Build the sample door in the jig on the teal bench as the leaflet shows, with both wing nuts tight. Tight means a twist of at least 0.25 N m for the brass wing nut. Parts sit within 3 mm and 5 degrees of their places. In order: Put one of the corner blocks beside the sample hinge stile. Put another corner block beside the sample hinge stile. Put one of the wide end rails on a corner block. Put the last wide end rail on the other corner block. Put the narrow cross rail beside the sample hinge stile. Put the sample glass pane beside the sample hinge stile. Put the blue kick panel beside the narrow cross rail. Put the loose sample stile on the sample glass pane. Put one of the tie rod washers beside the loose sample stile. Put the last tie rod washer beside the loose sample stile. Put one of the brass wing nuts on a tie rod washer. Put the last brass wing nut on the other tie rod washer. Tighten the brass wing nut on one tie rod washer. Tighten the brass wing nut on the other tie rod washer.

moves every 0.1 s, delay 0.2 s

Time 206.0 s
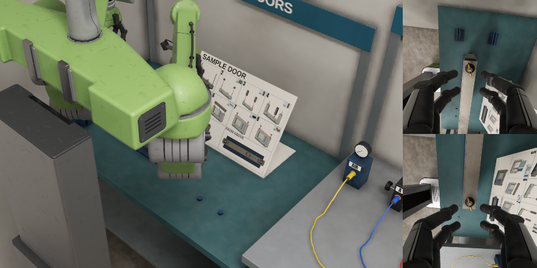C540 R496751602500600500560500580040t519472647i518527646m482528647r482473646e495715530 L431751662500600500562500579041t519527647i518470647m482473647r482528647e426714590

hold
hold
hold
hold
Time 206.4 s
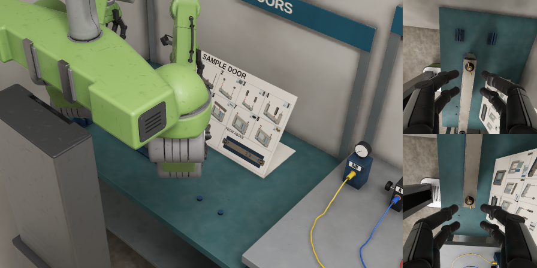C540 R496749603500600500560500580040t518472647i518528646m482528646r482473646e495714530 L431749662500600499562501579040t519528647i518472647m482472647r482528647e426713590

hold
hold
hold
hold
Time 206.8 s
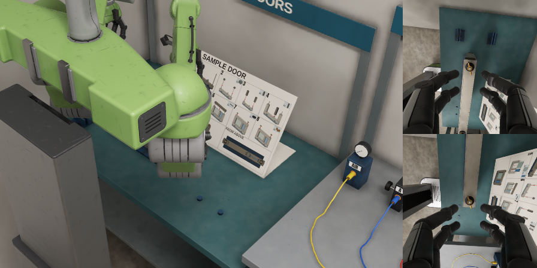C540 R496749602500600500560500580040t518472647i518528646m482528646r482473646e495714530 L431749662500600499562501579040t519528647i518472647m482472647r482528647e426713590

hold
hold
hold
hold
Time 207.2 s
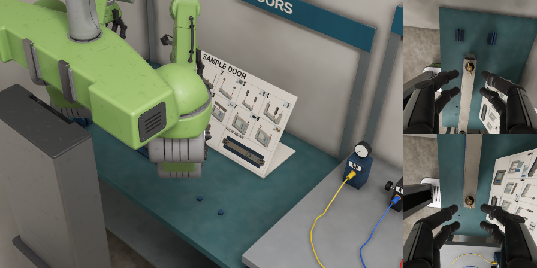C540 R496749603500600500560500580040t518472647i518528646m482528646r482473646e495714530 L431749662500600499562501579040t519528647i518472647m482472647r482528647e426713590

done
